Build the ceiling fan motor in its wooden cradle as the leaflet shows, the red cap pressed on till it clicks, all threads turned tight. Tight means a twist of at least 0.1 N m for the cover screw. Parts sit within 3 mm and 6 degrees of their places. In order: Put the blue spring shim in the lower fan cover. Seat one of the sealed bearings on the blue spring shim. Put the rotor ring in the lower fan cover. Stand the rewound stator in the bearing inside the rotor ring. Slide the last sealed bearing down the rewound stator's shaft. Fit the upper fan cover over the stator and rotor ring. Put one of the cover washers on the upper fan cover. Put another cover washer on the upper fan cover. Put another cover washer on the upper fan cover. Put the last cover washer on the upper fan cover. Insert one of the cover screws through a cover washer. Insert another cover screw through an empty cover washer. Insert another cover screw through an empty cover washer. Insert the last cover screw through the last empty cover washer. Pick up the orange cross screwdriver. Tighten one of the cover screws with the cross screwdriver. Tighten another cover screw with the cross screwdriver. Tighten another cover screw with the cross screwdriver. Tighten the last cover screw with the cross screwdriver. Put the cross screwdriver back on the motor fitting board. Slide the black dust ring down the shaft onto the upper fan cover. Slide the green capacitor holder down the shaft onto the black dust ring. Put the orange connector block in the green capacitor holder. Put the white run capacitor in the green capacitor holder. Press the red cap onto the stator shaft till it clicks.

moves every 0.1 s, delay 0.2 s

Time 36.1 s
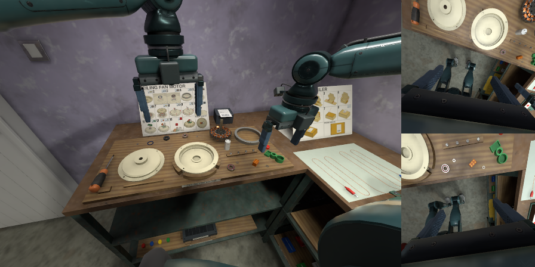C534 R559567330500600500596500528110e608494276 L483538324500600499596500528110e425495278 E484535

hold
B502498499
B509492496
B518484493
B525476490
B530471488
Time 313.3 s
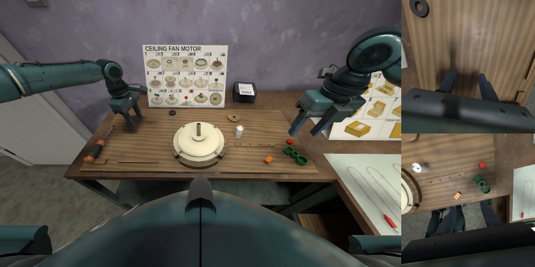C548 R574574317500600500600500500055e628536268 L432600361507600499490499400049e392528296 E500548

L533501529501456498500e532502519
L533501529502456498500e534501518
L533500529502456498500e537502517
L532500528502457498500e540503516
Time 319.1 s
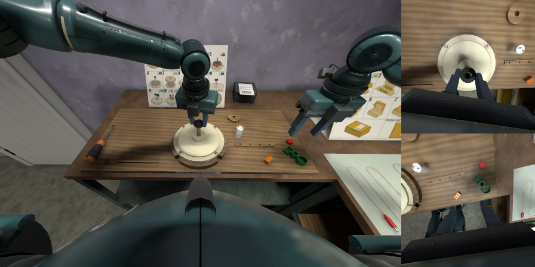C548 R574574317500600500600500500055e628536268 L498581335504599513596500474034e428504306 E500548

L500510499
L500520499e504506504
L500526499e505508505
L500525499e505510505
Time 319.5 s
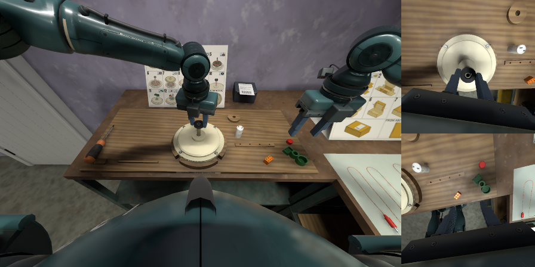C548 R574574317500600500600500500055e628536268 L498583335504599513597500474034e428505307 E500548

L500520499
L500513499
L501507499
hold
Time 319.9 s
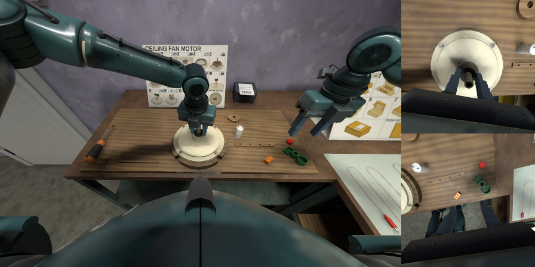C548 R574574317500600500600500500055e628536267 L498593335504599513597500474034e429509308 E500548

hold
L500500500500500500500
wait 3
R505509501500495500485 L500500500500500500510
R510519503500490500500
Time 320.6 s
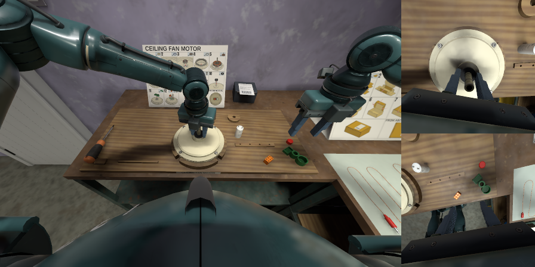C548 R574574317500600500600500500055e628536268 L498595335504599513597500474034e430510309 E500548

R515528504500486500500
R518533506500483500500 L500498500
R519535506500481500500 L500486500
R519535506501481500500 L499472500
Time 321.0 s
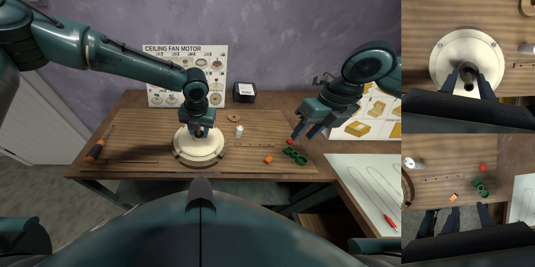C548 R577581318500600500599500513040e629538265 L498595335504599513597500474044e430510309 E500548

R517531505501483500500 L494461498499500500500
R514526504500486500500 L486458496e482481487
R510519503500490500500 L469471493498500500500e470485484
R507512502500493500500 L454488489497500501500e458494482
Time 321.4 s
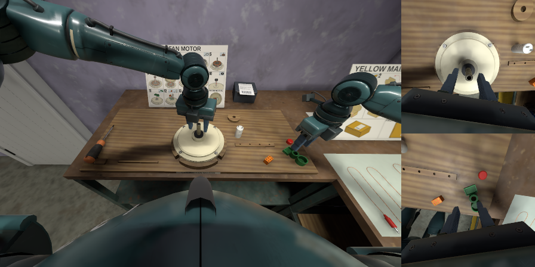C548 R585596320500600500592500540040e630541260 L497584335504599513597500474044e427505307 E500548

R503506501 L447497487497500501500e453501480
L446498487497500501500e453503477
L445498486497500501500e454506474
L445498486497500501500e456508471
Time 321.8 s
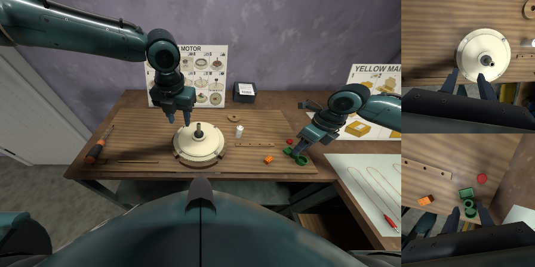C548 R588602321499600500587501550040e631542259 L480576331503599510596499474044e410502299 E500548

L445499487497500502500e459510469
L446499487496500502500e462513467
L446499487e464516464
L447498487497500501500e467518463
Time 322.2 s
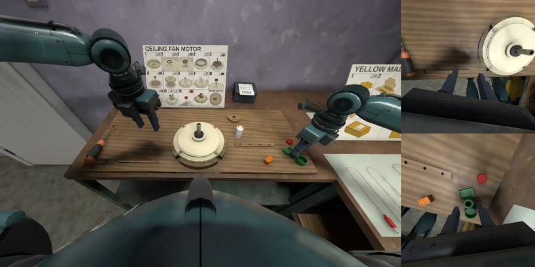C548 R588603321499600500587501550040e631542259 L456576325502600506596500474044e390505286 E500548

L452498488497500501500e474517467
L459499490497500501500
L470499493
L480499496499499502500e491515489
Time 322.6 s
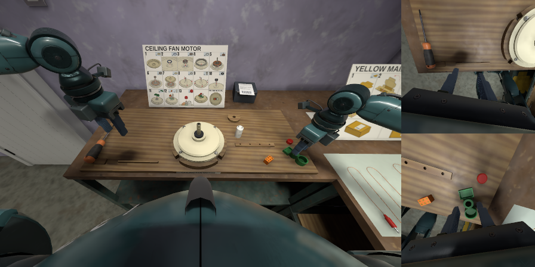C548 R588602321500600500587501550040e631542259 L434575320502600502596499473044e376513270 E500548

L490500498
L497500500499500501500
hold
L500500500500500500500
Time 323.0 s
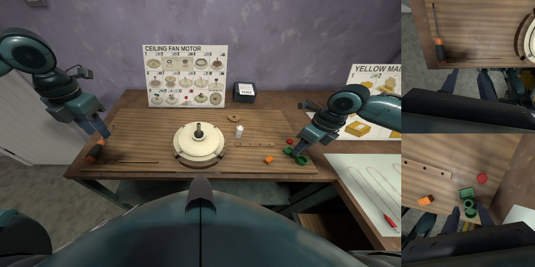C548 R588602321500600500587500550040e631542259 L424574317500600500597500474044e371519264 E500548

hold
hold
hold
R501509500501499499500
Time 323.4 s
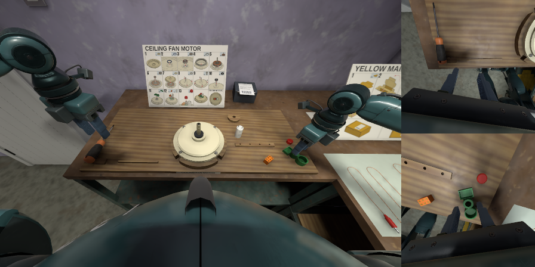C548 R588602321500600500587500550040e631542259 L424574317500600499596500474044e371519264 E500548

R502518500
R501519499
R501514500
R500507500
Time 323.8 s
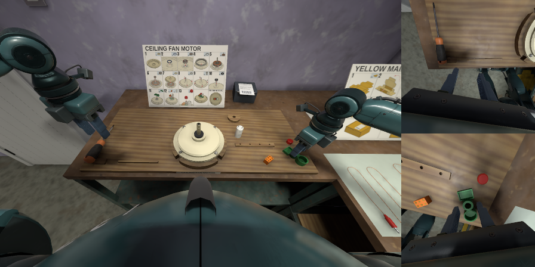C548 R589606321500600501586499550040e631543259 L424574317500600500597500474044e371518264 E500548

hold
hold
R500500500
R500500500500500500460
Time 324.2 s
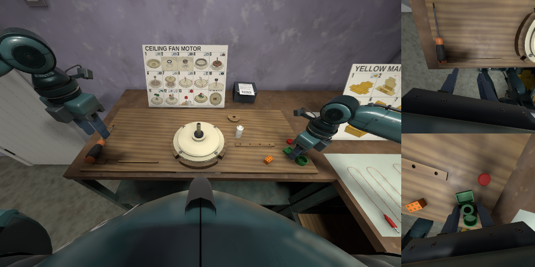C548 R589610321500600501586499550040e630544259 L424574317500600500596500474044e371518264 E500548

hold
hold
hold
hold
hold
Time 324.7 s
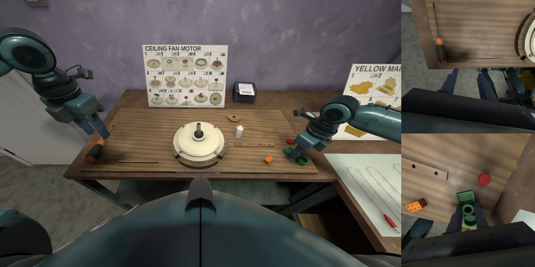C548 R589610321500600501586499550025e630544259 L424574317500600500596500474044e371518264 E500548

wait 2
R496487501500499500500
R488475502500496500500
R471473505500491500500e494496519
R457478508499486500500e487498534
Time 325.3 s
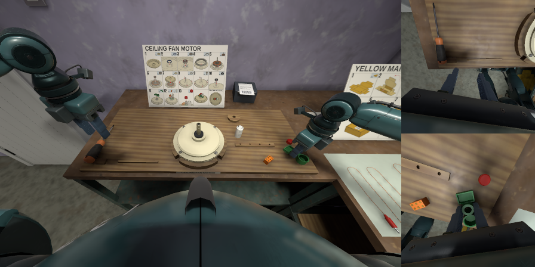C548 R587606322500600501586499551025e630543259 L424574317500600499596500474044e371518264 E500548

R449480509499483500500
R448482509500483500500
R448482509500483500500
R448482509500483501500
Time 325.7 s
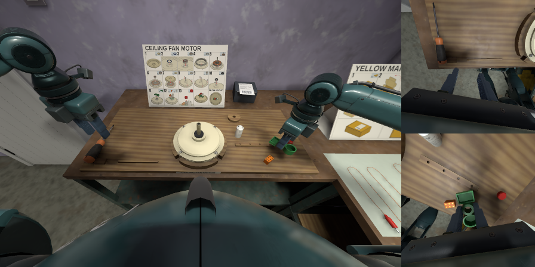C548 R569596325501600500573499568025e626542271 L424574317500600499597500474044e371518264 E500548

R449482509500483501500
R449481509500483500500
R448482508500483500500e462491536
R447481509500483501500e461489532
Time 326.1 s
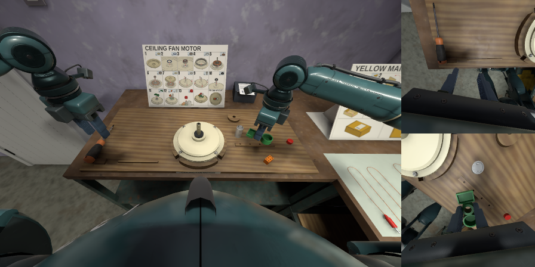C548 R547588329500600500553500585025e614542289 L424574317500600500596500474044e371518264 E500548

R448482509500483501500
R449482509500483501500
R449482509500483500500
R450482508500483500500
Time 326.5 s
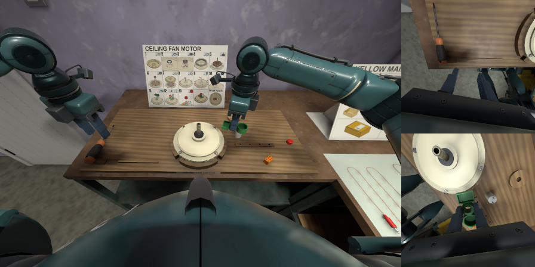C548 R524581333500600500530500595025e596539304 L424574317500600500596500474044e371518264 E500548

R454485507500485501500
R462490506500488501500
R475498505501492500500
R486506503501495500500
